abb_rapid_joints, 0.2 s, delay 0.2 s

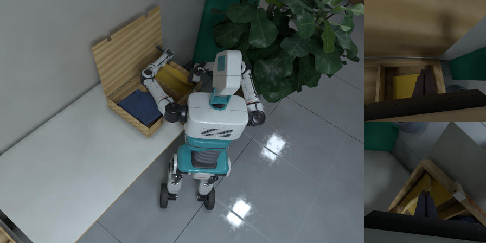R joints 115 -12 -140 73 -59 33 165, 570 89 914, 35 21 -91, -94 12 -33, 3. L joints 85 34 -94 62 64 -56 97, 730 293 915, 55 9 -83, 72 -55 42, 3. Torso joints 376. Base. Camera -931 376 2528, 57 -12 -82, -1 -99 13
T_ROB_R: MoveAbsJ [115.5,-12.0,-139.6,73.3,-58.7,33.1,164.7], vmax, fine, tool0;
T_ROB_R: g_MoveTo 2.7;
T_ROB_L: MoveAbsJ [84.6,33.5,-94.2,62.5,64.2,-56.4,96.7], vmax, fine, tool0;
T_ROB_L: g_MoveTo 2.7;
Set_torso [375.7];
Set_base [0.0,0.0,0.0];

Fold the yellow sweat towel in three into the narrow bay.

T_ROB_R: MoveAbsJ [112.3,-12.3,-137.1,72.0,-62.2,35.9,165.6], vmax, fine, tool0;
T_ROB_R: g_MoveTo 0.1;
T_ROB_L: MoveAbsJ [83.0,37.1,-94.3,66.5,63.1,-54.7,98.1], vmax, fine, tool0;
T_ROB_L: g_MoveTo 0.1;
Set_torso [374.7];
Set_base [-0.1,0.0,0.0];
